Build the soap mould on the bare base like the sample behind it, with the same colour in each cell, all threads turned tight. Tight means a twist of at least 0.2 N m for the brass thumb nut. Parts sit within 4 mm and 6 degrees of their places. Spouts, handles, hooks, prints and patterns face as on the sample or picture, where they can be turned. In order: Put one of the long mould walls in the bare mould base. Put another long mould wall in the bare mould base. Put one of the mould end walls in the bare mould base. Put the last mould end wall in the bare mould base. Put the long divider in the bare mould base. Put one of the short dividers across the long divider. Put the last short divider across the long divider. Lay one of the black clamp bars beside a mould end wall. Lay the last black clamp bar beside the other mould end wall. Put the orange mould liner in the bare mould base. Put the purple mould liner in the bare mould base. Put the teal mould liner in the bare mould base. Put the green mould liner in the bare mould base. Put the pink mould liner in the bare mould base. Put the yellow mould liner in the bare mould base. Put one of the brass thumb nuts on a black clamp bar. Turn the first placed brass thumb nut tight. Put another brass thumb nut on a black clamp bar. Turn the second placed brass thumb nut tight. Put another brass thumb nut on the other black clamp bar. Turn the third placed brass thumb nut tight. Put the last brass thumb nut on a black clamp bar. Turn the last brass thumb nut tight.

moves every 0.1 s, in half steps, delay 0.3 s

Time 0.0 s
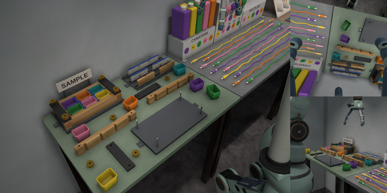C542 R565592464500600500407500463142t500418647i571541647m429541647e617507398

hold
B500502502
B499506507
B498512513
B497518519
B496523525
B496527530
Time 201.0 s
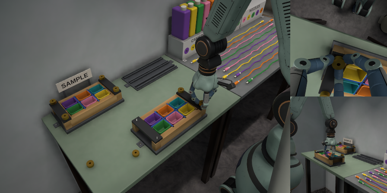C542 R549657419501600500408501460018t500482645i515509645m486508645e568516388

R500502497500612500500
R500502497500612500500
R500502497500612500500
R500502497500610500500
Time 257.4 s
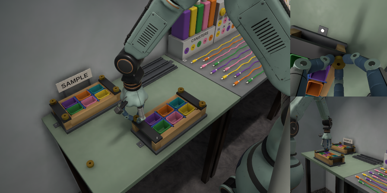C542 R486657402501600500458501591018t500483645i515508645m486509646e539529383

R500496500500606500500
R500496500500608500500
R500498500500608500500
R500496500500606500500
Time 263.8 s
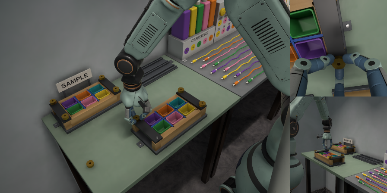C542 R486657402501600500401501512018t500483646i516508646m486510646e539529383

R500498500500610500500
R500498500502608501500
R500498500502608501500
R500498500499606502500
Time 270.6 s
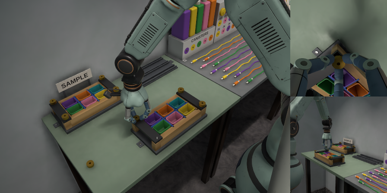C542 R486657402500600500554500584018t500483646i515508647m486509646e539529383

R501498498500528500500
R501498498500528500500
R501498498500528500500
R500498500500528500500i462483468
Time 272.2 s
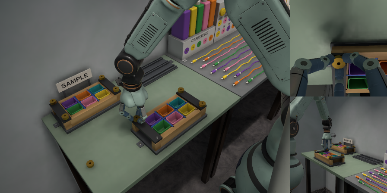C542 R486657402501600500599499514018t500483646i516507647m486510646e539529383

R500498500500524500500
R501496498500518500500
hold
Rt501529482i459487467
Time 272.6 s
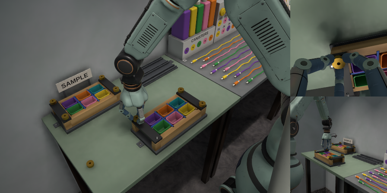C542 R486657402501600500600499494018t500483646i516507647m486510646e539529383

hold
Rt501529482m530472471
Rt500517491i474491484m520484486
Rt500502499i497499499m502498499
R502498501t500498500i501501500m498501500
Rt500497500i502502500m496501500
R500498500500500500500t500493500i506505500m492503500
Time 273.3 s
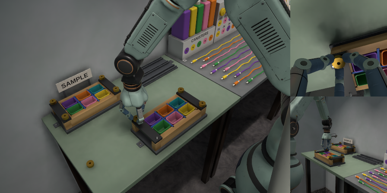C542 R486657402501600500599499489019t500482646i517507647m487510646e539529383

Rt500492500i506507500m492503500
R500500500t500496500i504505499m495502500
Ri501502499m498500500
R500490500
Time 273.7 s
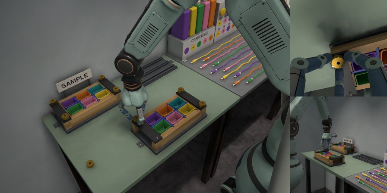C542 R486657402501600500599499489031t500476646i521510647m481513647e539529383

R500476500t500502500i498499500m501498500
R495458496500490500500t500504499i494497498m506496498
R489450488500476500500t500502500i498500500m501499500
R477464478500454500500t500505499i494497498m507496498
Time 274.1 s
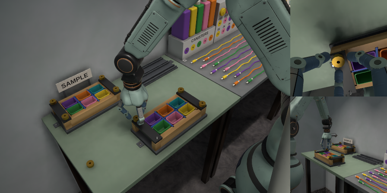C542 R486655402501600500599499489037t500473646i523513646m477513647e540528383

R464488468500432500500t500499501i501501501m498501501
R457506461498418499500i502501501
R457514461498414499500
R457516461500412500500
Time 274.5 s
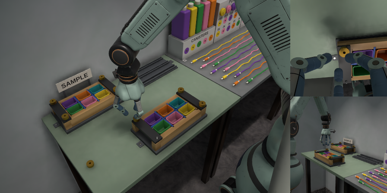C542 R483647398500600501599500515026t500478646i518511645m482510645e543525380

R456516459499412502500
R456516459499412502500
R457516461499412502500
R457516461500412500500
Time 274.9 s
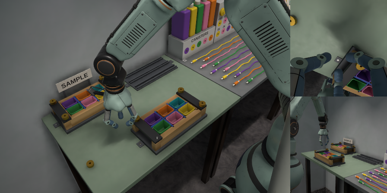C542 R473650390501600501568499573032t500475647i521512646m479512647e536529377

R455514460500412500500
R458514460499412502500
R456516459499410502500
R455516460500412500500
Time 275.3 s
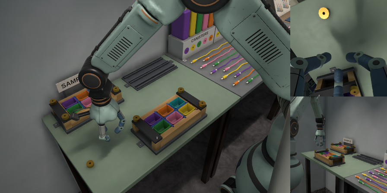C542 R463653381501600501508499600033t500475647i521512646m479512647e529534374

R455516460500412500500
R457518461500414500500
R463522467500424500500
R475526477499448502500
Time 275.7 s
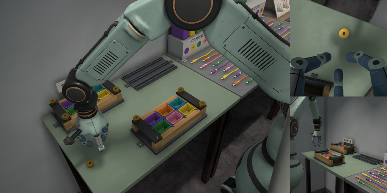C542 R453657372501600500444500583033t500475647i521512646m479512647e523540370

R489526488499474502500
R497516495500490500500
hold
hold
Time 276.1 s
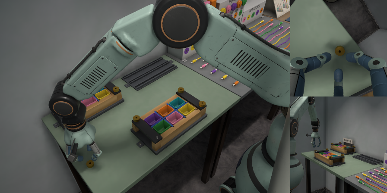C542 R447662366500600500412500547033t500475647i521512646m479512647e517547366

hold
R499512502499498502500
R497524503499496502500
R499536502500494500500
R499540502
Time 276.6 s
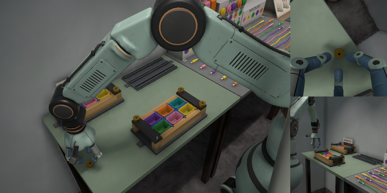C542 R446663365501600501411500545033t500475647i521512646m479512647e516548366

R500536500500498500500
R500528500t500505500i496498500m504498500
R500516500
Rt500506500i496498500m505497500
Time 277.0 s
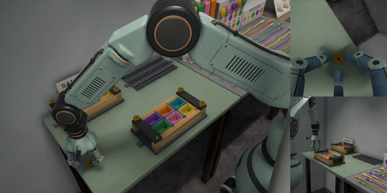C542 R446670366500600500409500542033t500475647i521512646m479512647e513552366

Rt500505500i496498500m504497500
Rt500506500i496498500m504497500
Rt500506497i494496497m507496496
Rt500517490i479487487m522488486
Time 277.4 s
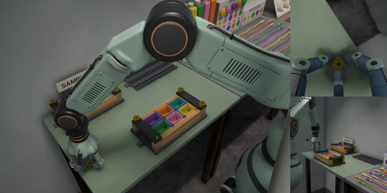C542 R446674365500600500409500542024t500480647i518511646m482510647e512555366

Rt500527482i468481474m533481473
Rt500529481i465479470m535480470
hold
Ri466480471
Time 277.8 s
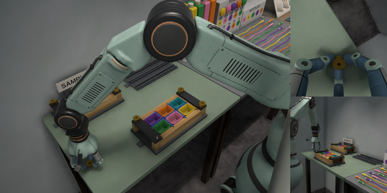C542 R446674365500600500409500542020t500483646i516510646m485509646e512555366

R500498500m534479471
R500488500
R502472501500498500500
R510454503500484500500
R522444505500466500500
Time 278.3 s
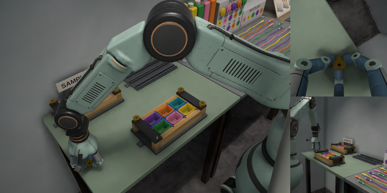C542 R446674366500600500409500542018t500484645i515510645m485509646e512555366

R532454508500450500500
R538470511500440500500
R541480510500434500500
R541484510500434500500
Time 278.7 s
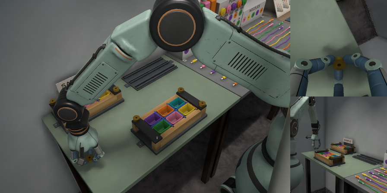C542 R448665366500600500405500530018t500484645i515510645m485509646e516548366

R541488510500434500500
R541488510501434498500
R541486510501434498500
R541486510500434500500
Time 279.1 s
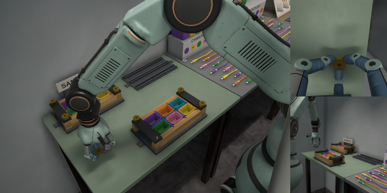C542 R457660369499600500402499482018t500484645i515510645m485509646e523539368

R542488512500434500500
R542488512501434498500
R541486510501434498500
R539486509500434500500
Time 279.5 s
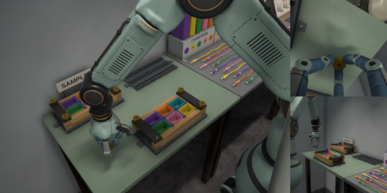C542 R466657371499600500423499436018t500484645i515510645m485509646e529533369

R541486510500436500500
R542486512501434498500
R541488510501434498500t500527483m535481471
R541488510501432498500
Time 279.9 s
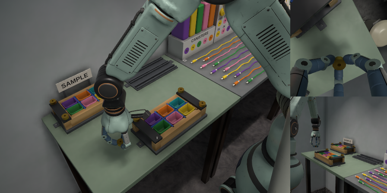C542 R475654373499600500463499407018t500484645i515510645m485509646e535528371

R541486510500434500500
R541486510500434500500
R541486510501434498500
R544488510501432498500
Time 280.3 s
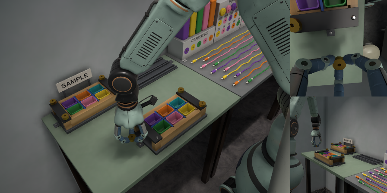C542 R485651376500600500513500401018t500484645i515510645m485509646e542523371

R542488512500432497500
R541486510500434500500
R539490509500436500500
R538496511501440498500
